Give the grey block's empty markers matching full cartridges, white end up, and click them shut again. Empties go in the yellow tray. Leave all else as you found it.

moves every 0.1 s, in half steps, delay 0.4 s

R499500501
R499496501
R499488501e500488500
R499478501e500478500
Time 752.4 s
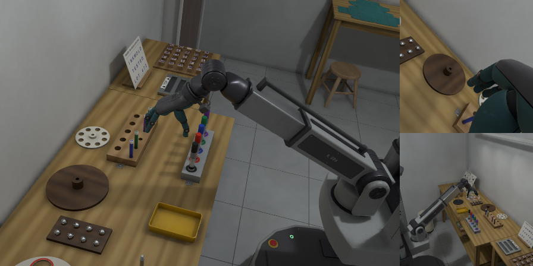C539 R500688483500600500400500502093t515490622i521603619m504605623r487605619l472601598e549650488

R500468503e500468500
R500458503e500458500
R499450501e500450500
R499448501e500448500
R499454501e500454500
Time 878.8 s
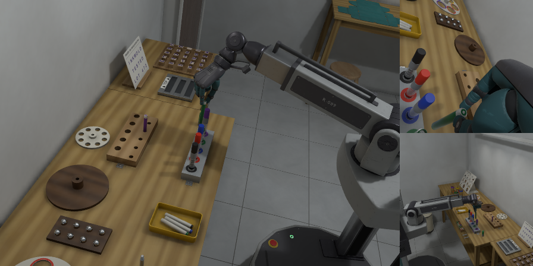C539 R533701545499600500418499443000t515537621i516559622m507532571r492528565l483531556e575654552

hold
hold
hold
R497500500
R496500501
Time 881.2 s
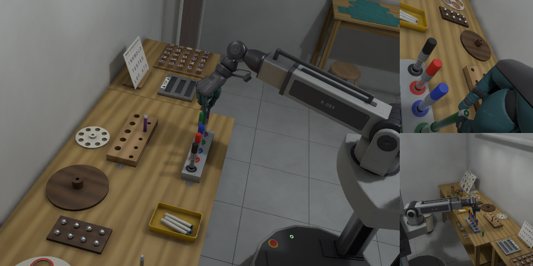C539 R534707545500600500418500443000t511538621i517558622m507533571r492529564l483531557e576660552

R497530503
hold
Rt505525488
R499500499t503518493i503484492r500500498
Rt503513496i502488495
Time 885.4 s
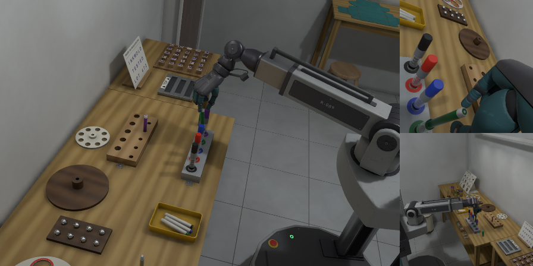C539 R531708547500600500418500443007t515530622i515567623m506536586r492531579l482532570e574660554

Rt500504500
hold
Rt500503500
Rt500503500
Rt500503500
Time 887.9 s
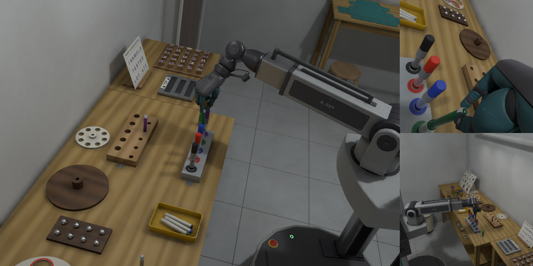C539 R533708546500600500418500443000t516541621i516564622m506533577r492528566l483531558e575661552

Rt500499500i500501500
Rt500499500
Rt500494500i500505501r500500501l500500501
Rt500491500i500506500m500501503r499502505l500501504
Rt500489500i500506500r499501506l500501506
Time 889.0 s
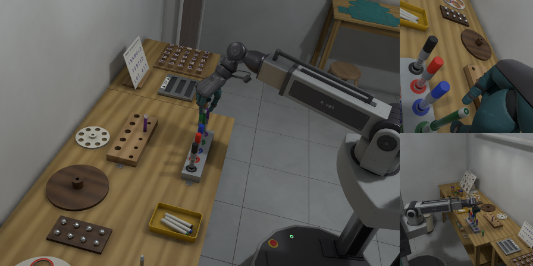C539 R534709545500600500418500443011t516528622i515573623m507534581r491529574l483531565e576661552

R499490499r500501501
hold
Rl500501502
hold
R497506503
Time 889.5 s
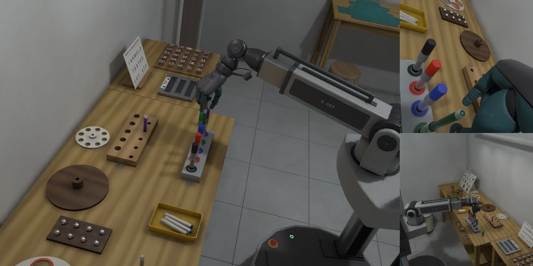C539 R534706545500600500418500443012t515526622i515570623m507536586r492531578l482531569e576658552

R496516504t501504499i501497500m500500499r500500498l500500499
R496516504t500501500i500501500m500500501r500500499l500500501
R499510501t500501500i500499500l500500501
Rt500506499i500494499m500499499r500499498l501500499
Rt500499500i500501500m499500500r500499500l500501500
R497500500t500504499i500497499m500500499r500499499l501500500
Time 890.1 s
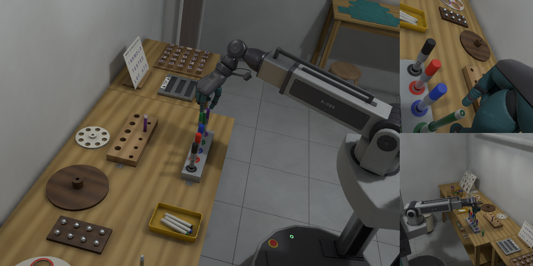C539 R533708545500600500418500443010t515528621i515568623m507536586r491532578l482532570e575660552

Rt500496501i500503500m500501501r500500501l500500501
R500498500l500500501
Rt500500501
Rt500504500i500497500
Rt500505500i500494500
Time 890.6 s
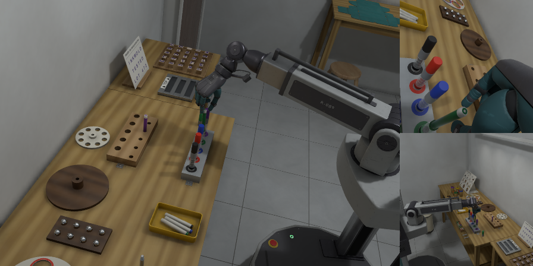C539 R533708545500600500418500443006t515530621i515566622m506536586r492531578l482532570e575661552

Rt500501500i500497500r500500499
Rt500505499i501500500m500499498r500500498l501500499
Rt501509497i501496499m500498496r500499496l501499497
Rt501514496i501490498m500498496r500499496l502499496
Ri501490498m500498496r500499496l502499496
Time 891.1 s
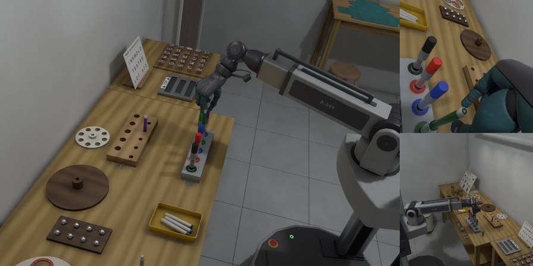C539 R533708545500600500418500443004t515532622i515565623m506537587r492531579l482532570e576660552

Rm500498496r500499496l502500496
Ri501491498m500498496r500499496l501499496
Rt500508497m500499496r500499496l501499496
Rm500499496r500499496l501499496
Rt501509497m500499496r500499496
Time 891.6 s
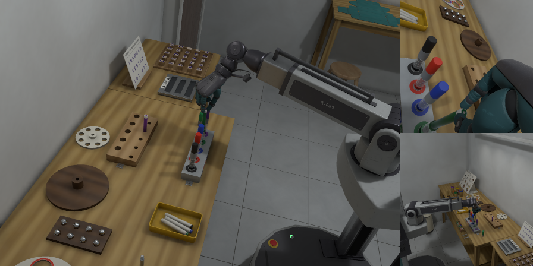C539 R534708545500600500418500443000t516539620i516562622m506534582r492530574l483531565e576660552

Ri502490498m500499496r500499496
Rm500499496r500499496l500501499
Rt501511497i502488497m500499496r500500496l500501499
hold
Rt500506498i500494499m500500499r500500499
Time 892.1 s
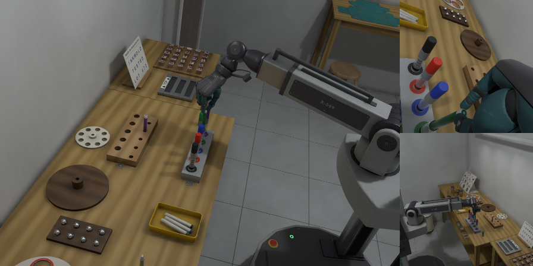C539 R534708545500600500418500443000t516540620i516562622m506532576r492528569l484530559e576660552

Rt500500499i500499500m500500502r500500501l500499501
Rt500499499i501500500
Ri501500500r500500501
Rt500499500i500501500
Rt500499500
Rt500494500i499505500m500501501l501500501
Rt500489501i499506501m500501503r499501505l500501505
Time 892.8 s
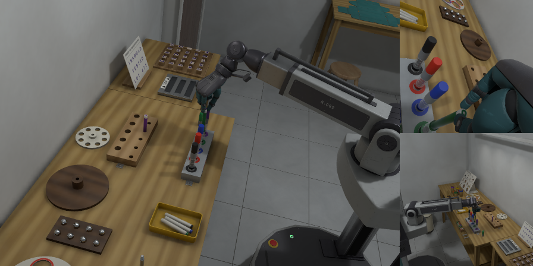C539 R534708545500600500418500443000t516538620i516564623m507531574r492528568l483530558e576660552

Rt500491501i499504500m500503509r499501506
Ri499501500r500501504l499502508
Rm500502506r500501503
Rm500501503r500501503l500501503
Rm500501503l500501502
Rm500501503r500501502l500501502
Rl500501502
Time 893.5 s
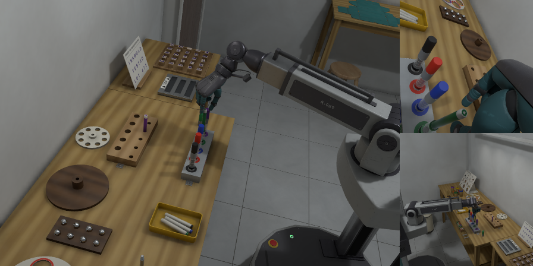C539 R533708545500600500418500443009t515528621i515569623m507534583r492529574l483531565e576660552

Rm500501501l500501502
Rl500500502
R497502500
R496508501
R496508504t500502501i501495500l500500501
R497504503t500504500i501494499
Rt500504500i501494499
Rt499504500i500498500
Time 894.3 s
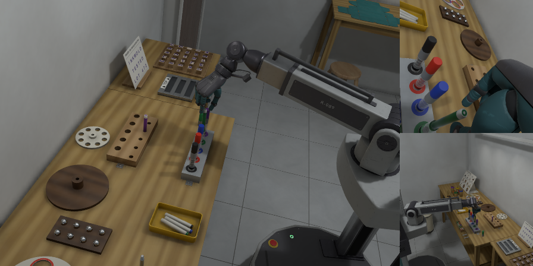C539 R533709545500600500418500443010t515527621i515569623m507536587r492531578l482532570e575661552

Rt499500500i500504501
Rt500504499i500499500m500499498r500500498l501500499
Rt501511497i501490498m500498496r500499496l501499497
Rt502514496i502486497m500498496r500499496l502499496
Rt500497501i500502500m500501502r499501502l500501502
Rt500497501i500502500r499501503l500501502
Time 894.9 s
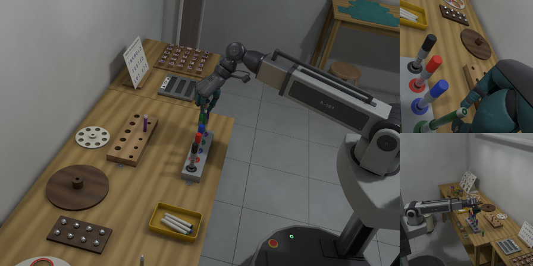C539 R533709546500600500418500443004t515532622i516565623m507536587r492531578l482532570e575661552

Rt500501500i501494499m500501502r500501502l500501503
Rt501508497i502488497m500499497r500499497l501500499
Rt501512496i502484496m500498496r500499496l501499496
Rt501512495i502487496m500498496r500499496
Rm500498496r500499496l502499496
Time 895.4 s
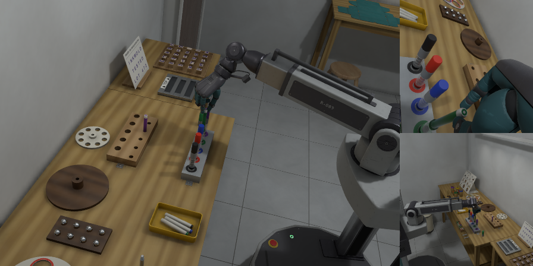C539 R533709546500600500418500443000t515534621i516562622m507536586r491531578l482532569e575661552

Rt502513495i502489497m500498496r500499496l502500496
Rm500499496r500499496l501500496
Rm500499496r500499496l501499496
Rm500499496r500499496l500500497
Rt502521491i502481493m500499496r500499496
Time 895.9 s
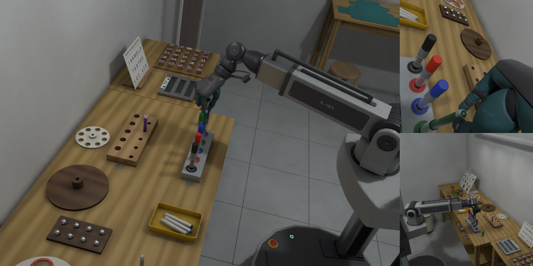C539 R533709546500600500418500443000t515535621i517557621m507533581r492530573l483531564e575661552

Rt504530485i505472487m500500497r500500496l500501499
Rt505531484m500500497r500500496l500500499
Rt505532484i506470486m500500497l500500499
Rr500500497
R497504500t505532483m500501498
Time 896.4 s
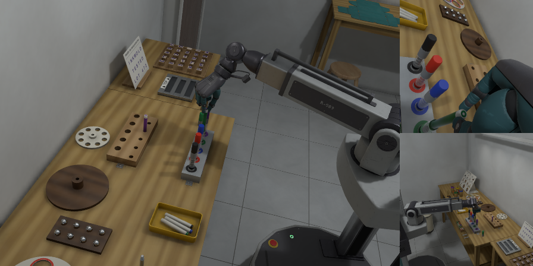C539 R533709546500600500418500443000t515535621i517557621m507532573r492528566l483531557e575661552

R497508500
R499514501
R499520501
R499526501
R499526501
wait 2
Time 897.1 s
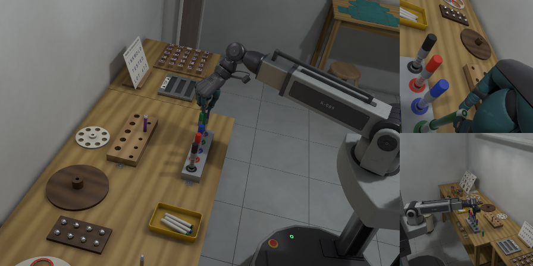C539 R533710546500600500418500443000t515536621i516557621m507533570r492528565l483531557e575662553

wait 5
R499514501
R500520500
R500534497
R499552496
R499562496t505530484i506468484r500501498
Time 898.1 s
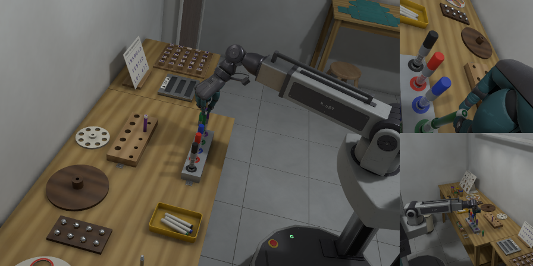C539 R533712546500600500418500443000t515536621i516557621m507533570r492528565l483531557e575664553

R499564496
R500560494
R499554496
R499548499
R500544500t505524490i504476490
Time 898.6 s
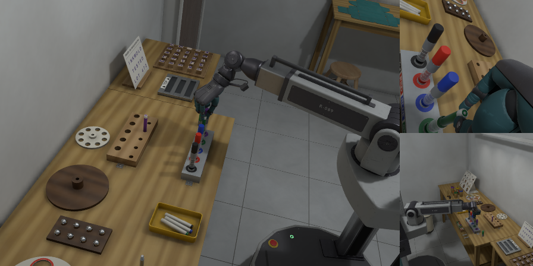C539 R533720545500600500418500443000t514536621i517557621m507533570r492529565l483531557e575671552

R500524500t504508498i501492498r500500499
Rt504499500i500501500r500499500
R499518501i500501500r499500500
Rt504500500i499501500r500501500
Rt504501500i499500500r500500499
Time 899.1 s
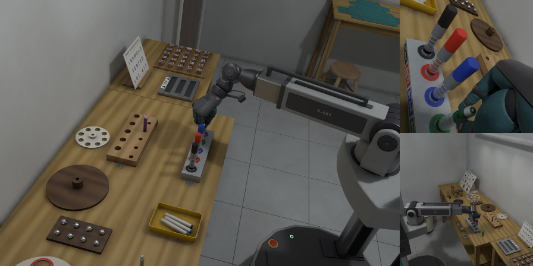C539 R533729544500600500418500443000t509537620i517557621m507533570r492529564l483531557e575678551

Rt503500499i500501500r500500499
Rt503496500i499506501m500500505r500500503l500500503
Rt504493500i499509501m500501505l500500505
Ri499509501m500501510r499501509l500501509
Rt501498501i500503500m500502507l500500506
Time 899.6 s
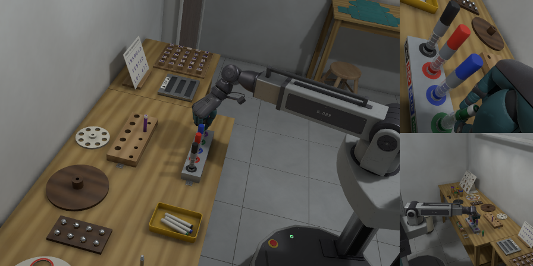C539 R533730544500600500418500443000t512532621i516561622m507533570r492529565l483531557e575679551

Rt500501501i500499500m500503506r499502506
Rt500500501i499500500m499503505r500501503l500501502
R497488500t499499500r500501503l500501503
R497472500i500501500m500502505l500501505
R500456500m500500503
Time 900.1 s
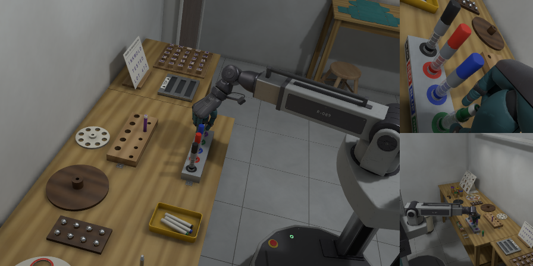C539 R533731544500600500418500443011t516525622i515569623m507534580r491530574l483531565e575679551

R500450500
R499458501
R497472500l500501501
R497486500
hold
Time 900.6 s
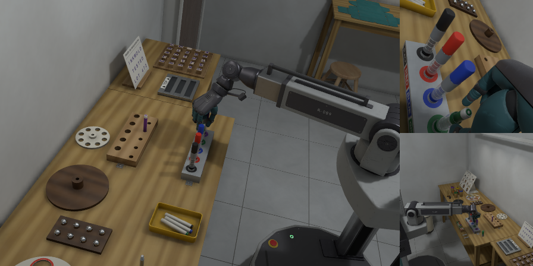C539 R533724544500600500418500443013t515525622i515570623m506537586r491531578l482532569e576672551

hold
hold
R486500491
R475500483
R478510486
R489522494
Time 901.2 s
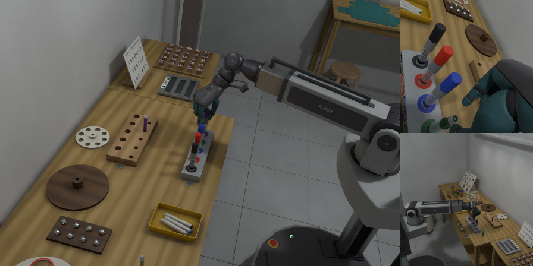C539 R533718544500600500418500443013t515525622i515570623m506537587r491531578l482532570e575669551

R496528499
R497526500
R497528500
R497534500t501501501
R496534501
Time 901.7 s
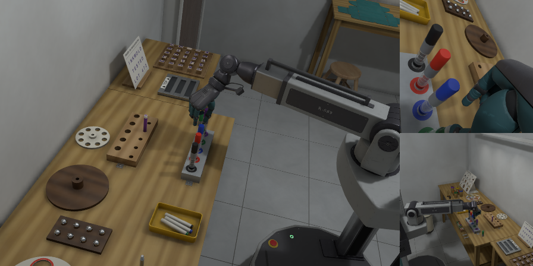C539 R529721542500600500418500443014t515524622i515570623m506537587r491531578l482532570e572671549

R497532500t502501501
hold
R497522500t502501502
R497500503t503501503
R503476506
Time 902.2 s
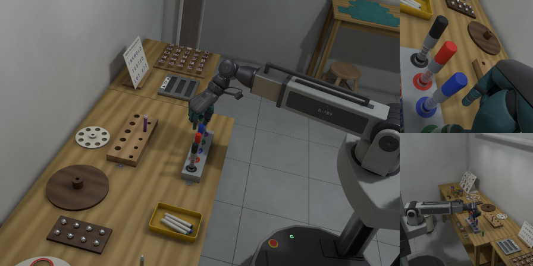C539 R529724542501600501418501443014t514524621i515570623m506537587r491531578l482532570e571674549

R518466513
R529468519t500500499
R521484513t499500499
hold
hold
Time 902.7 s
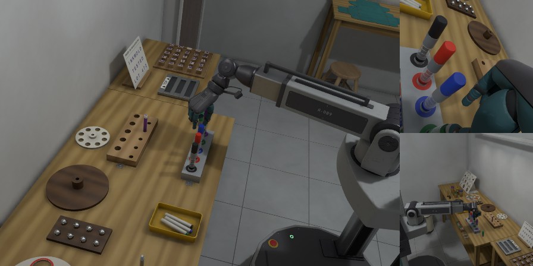C539 R530721542501600501418501443013t516525623i515570623m506537587r491531578l482532570e573670550

hold
Rt500499500i500502500m500500501
Rt499491501i501511500m499505507
Rt499479502i502521499m499522527
Rt500471501i505527497m499551535
Rt500474498i507523496m501560525
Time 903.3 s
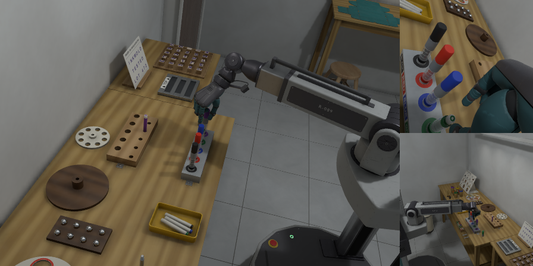C539 R534718545500600500418500443013t515525622i515570623m506537587r491531578l482532570e576669551

Ri506513497m501542509
Rt500493498m501522499
Rm501508499
hold
R499488504
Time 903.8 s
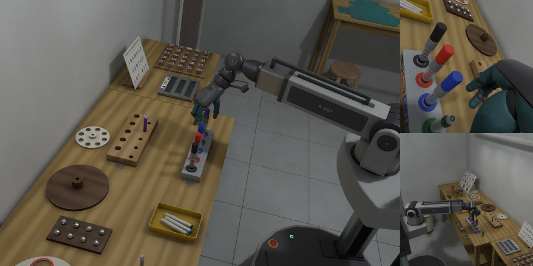C539 R534718545500600500418500443087t515494623i522601620m505592624r491531578l482532570e576669551

R500468511
R500462534t500504500i500497501m500496500
R499472568t500508500i500494502m500492500
R500488595t500510500i500491502m500490500
R500500603t500511500i500490502m500489500
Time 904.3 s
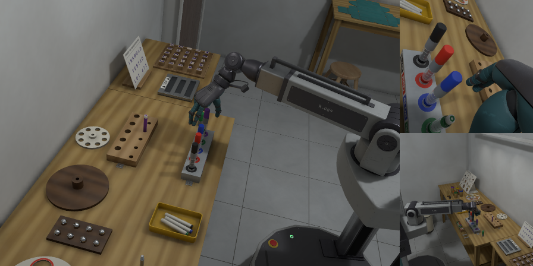C539 R534716545500600500418500443093t515490622i524603619m507605623r491531578l482532570e576666552

R500514598t500511500i500491502m500489500
R502532593t500511500i500492501m500489500
R500554575t500509500i500491501m500489500
R499574551t500507500i500494500m500495500
R500576528t500505500i500495500m500495500
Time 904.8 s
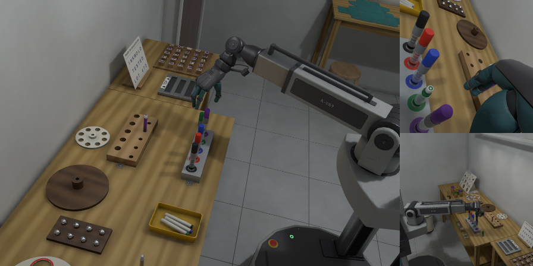C539 R534712566500600500418500443075t515503622i524592622m507592623r491531578l482532570e574664573

R500560511t500504500i500496500
R499536501t500499500i500496500m500497500
R499514499t500500499
Rt500498500i501500500
Rt501510499i500495500m500494499r500499498l500500499
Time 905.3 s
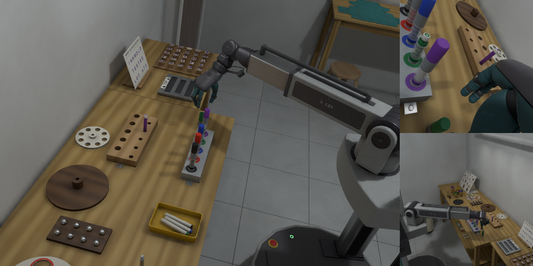C539 R534728581500600500418500443051t515515622i523581623m506580623r491531578l482532570e574678584

Rt500499500i500499500m500499500r500500499l500500501
R500514500t500501500i500499500
R500536500t499497500i500502500m500503500
R500556500
R500566500m500501500
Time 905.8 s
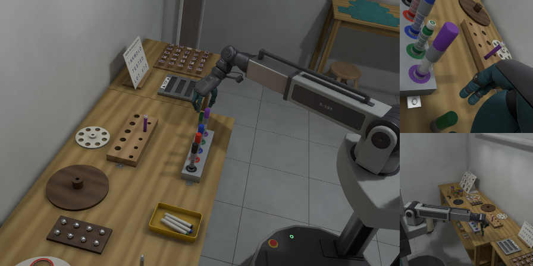C539 R534731581500600500418500443042t515519622i524576623m506575623r491531578l482532569e574680584

R500562500
R499548499
R499530499
hold
hold
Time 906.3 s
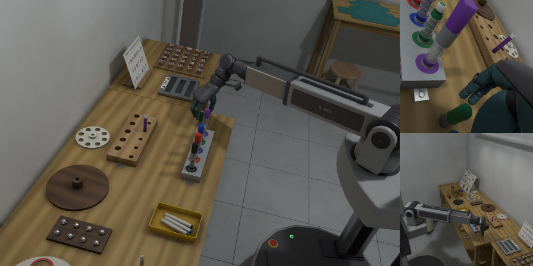C539 R535744581500600500418500443046t515517622i524578623m506578623r491531578l482532570e574691584

Rt500501500i500498500m500498500
Rt500505500i500495500m500495500
Rt500508500i500491500m500492500
Rt500510500i500490500m500490500
Rt500510500i500489499m500489500
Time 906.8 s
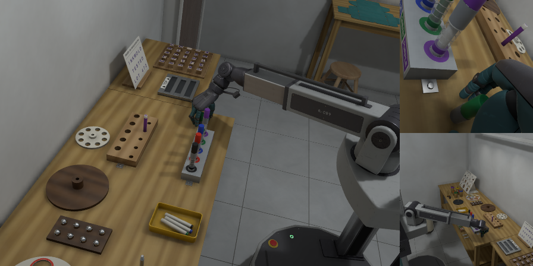C539 R535749581500600500418500443046t515517622i524577623m506578623r491531578l482532570e574695584

Rt500509500i500494500m500495500
Rt500505500i500495499m500495500
Rt500503500i500497500m500496500
Rt501503499i499499500m500498499
Rt502514495i499495499m499494497r500499496l501500498
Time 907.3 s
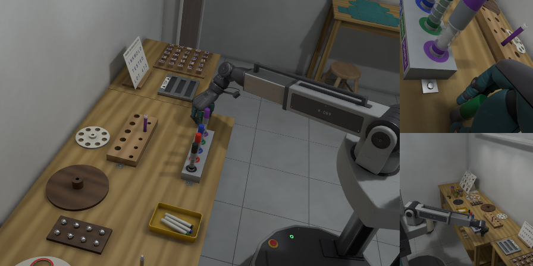C539 R535749581500600500418500443019t515530622i524563623m506564623r491531578l482532570e574695584

Rt503523490i498489497m499490495l501499496
Rt503524489i498487496m499488494r500499496l502499496
R499498501t502524490i498486496m500487495r500499496l502499496
R499476501t502523490r500499496l502500496
R499450499r500499496l501499496
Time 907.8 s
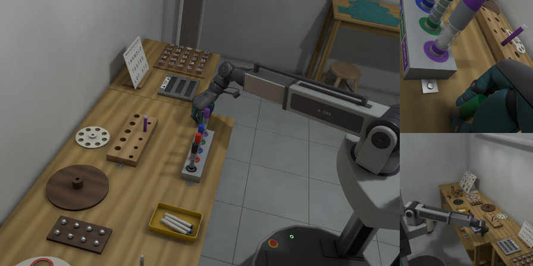C539 R535749581500600500418500443014t515533621i524562623m506562622r492531576l482532568e574695584

R499426499r500499496l501499496
R499408499m499487494r500499496l500500497
R500398497r500499496l500500498
R499398493r500499496l500500498
R496404476r500500496l500501498
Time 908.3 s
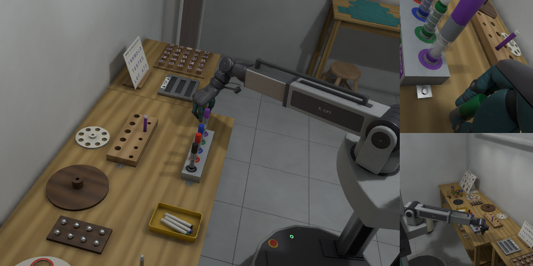C539 R534739581500600500418500443013t515533621i524561623m507562623r492529571l484530561e574686584

R496412453
R497438428
R496464409r500500497
R494484400
R494500397
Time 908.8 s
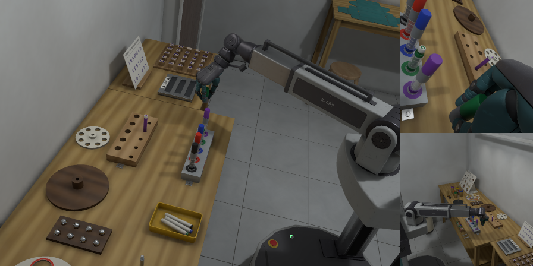C539 R534715578500600500418500443013t515533621i524561623m506562623r492528566l483531557e574668582

R496526409
R497548428
R496552459
R497544483
R499524496
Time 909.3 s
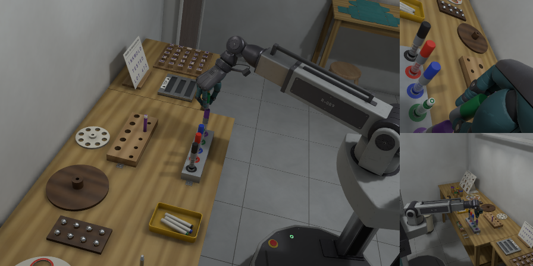C539 R534710551500600501418500443013t515533621i524561623m506562623r492528564l483531557e575662556

hold
R499502501
hold
hold
R497508500497500503500
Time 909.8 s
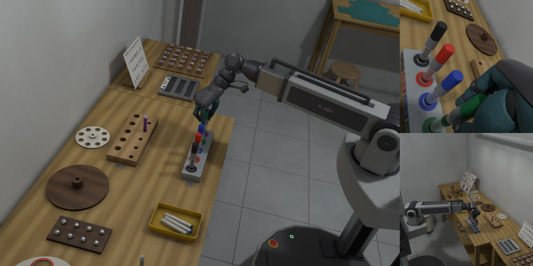C539 R534719545500600500418500443013t515533621i524561623m506562623r492528564l483531557e576669552

R497516500494500503500
R497522500
R497522500
R497520500
R500520500
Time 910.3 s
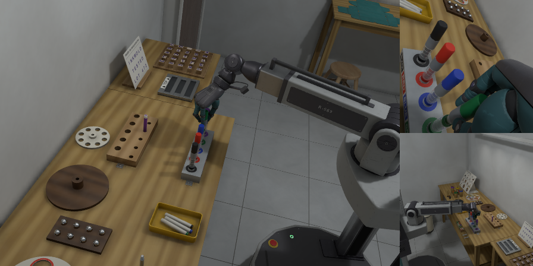C539 R533721545499600498418498443013t515533621i524561623m506562623r492528564l483531557e576671552

R500518500
R500516500t502518493i498490497m499490496
Rt501506498i499497499m500497499r500500499
R499504501t500499500i500501500m500501500r500500499
R497504500500500500500r499500500
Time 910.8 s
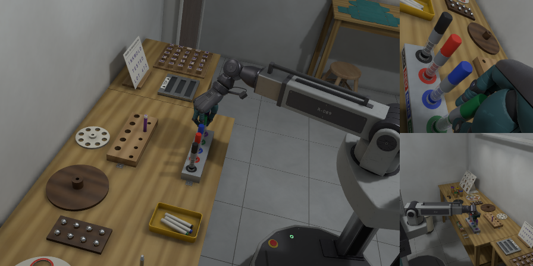C539 R533726545499600497418498443013t515533621i524561623m506562623r492528564l483531557e576675553

Rt500499500i500501500m500501500r499500500
Rm500501500r500500499
R499502501t500498500i500503500m500503500r501500500
Rt500493500i500507500m500507500r500500503l500499504
Rt500492500i500508500m500507500r499501506l500500504
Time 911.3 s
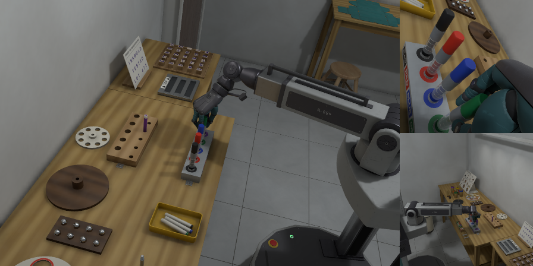C539 R533727545499600497418497443017t515531621i524563623m506564623r492528565l483531557e576677553

Rt500495500i500505500l500501509
Rr499503506l500500505
Rr500502505l500500506
R500496500r500501503l500500505
R499478499r500500502
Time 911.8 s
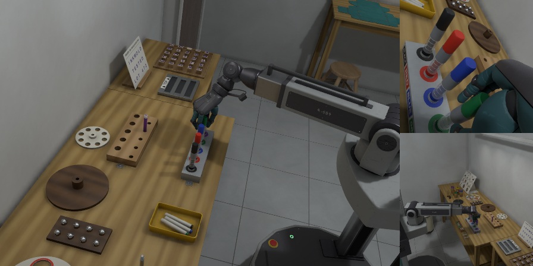C539 R533728545499600497418497443032t515524621i524571623m506571623r492529570l483531562e576677553

R497458500501500499500r500500502
R497434500503500497500r500500502l500501502
R496422499503500497500
R480444488l500501502
R466476480501500499500
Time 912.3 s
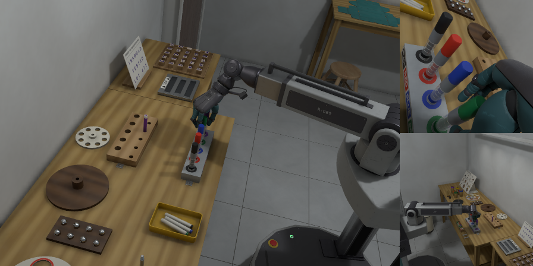C539 R533723545499600498418498443033t515523621i524571623m506572623r491531577l482531568e576673552

R473504484
R487518493
R497522497
R500520500
R499524501t500499501
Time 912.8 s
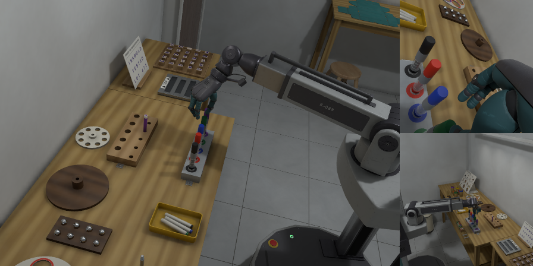C539 R529712542501600500418501443033t515523621i524571623m506572623r491531578l482532570e571663549

R497528503
R496528501t500498503
R497524500
R497508500t500496504
R499488504
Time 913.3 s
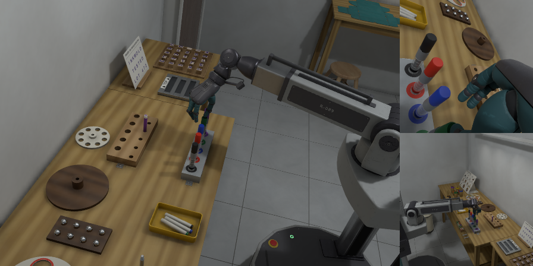C539 R529714542501600501418501443031t515525620i524571623m506572623r491531578l482532570e570665549

R508468520t500496503
R521456538t500497500i500502500m500502500
R529474556t500497499i500505500m500504500
R532502564m500504500
R526512556
